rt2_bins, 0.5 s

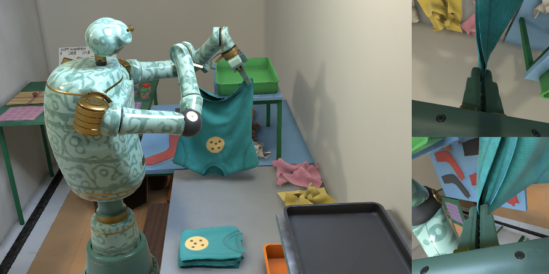R 318 215 458, 0 68 -74, -1 -74 -68, 2. L 564 212 454, 49 0 -87, 2 100 0, 3. Base. Camera 414 -1645 1027, -1 92 -40, 100 -1 -5

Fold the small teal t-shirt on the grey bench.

0 129 133 128 128 128 128 245 128 133 129 128 128 128 241 128 121 128
